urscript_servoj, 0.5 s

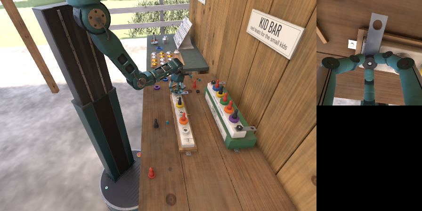R joints -75 18 78 26 -66 138, 155 452 73, -1 -1 -100, 39 -92 1, 19, tips 0 -17 151, 16 9 152, -15 9 151. Torso joints 840. Base. Camera 681 -364 747, -50 58 -64, 78 62 -5
servoj([-1.3054, 0.3143, 1.3639, 0.4590, -1.1501, 2.3999])
rq_move(222)
set_thumb([0.000, -0.017, 0.151])
set_index([0.016, 0.009, 0.152])
set_middle([-0.015, 0.009, 0.151])
set_torso([0.840])
set_base([0.000, 0.000, 0.0000])

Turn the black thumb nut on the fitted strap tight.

servoj([-1.3515, 0.2695, 1.4326, 0.2390, -1.0364, 2.7741])
rq_move(203)
set_thumb([0.000, 0.014, 0.131])
set_index([-0.023, -0.014, 0.116])
set_middle([0.022, -0.012, 0.119])
set_base([0.000, 0.000, -0.0002])
